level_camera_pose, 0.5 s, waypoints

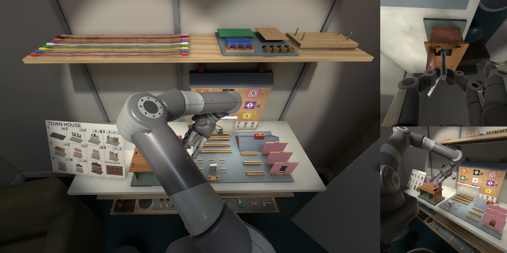R -16 644 561, -61 79 -6, 2 -6 -100, 6, tips 0 -17 175, 30 96 176, 0 12 177, -30 95 176. Base. Camera 890, 0 70 72, 100 0 0
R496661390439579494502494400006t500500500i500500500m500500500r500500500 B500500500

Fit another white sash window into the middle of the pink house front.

R469642397433574495502495400000t500513495m500480491
